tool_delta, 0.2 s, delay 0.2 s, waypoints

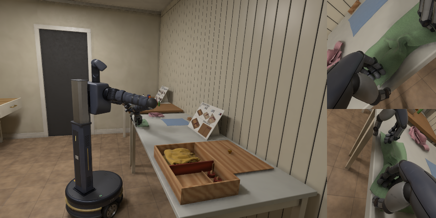R -258 590 1944, 0 100 1, 7 -1 100, 27, tips 15 26 124, 21 68 126, 4 69 125, -12 69 121, -28 71 109. L -308 589 2125, 1 100 0, -99 1 -14, 29, tips 15 -25 124, 21 -69 125, 4 -69 125, -13 -70 122, -27 -72 110. Base. Camera 605, 1 21 98, 100 -4 0

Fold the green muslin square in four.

R500505501500500500486t500506500i500490500m500492500r500493500l500490500 L500494502500500500488t500494500i500507500m500507500r500509500l500508500 B500500500
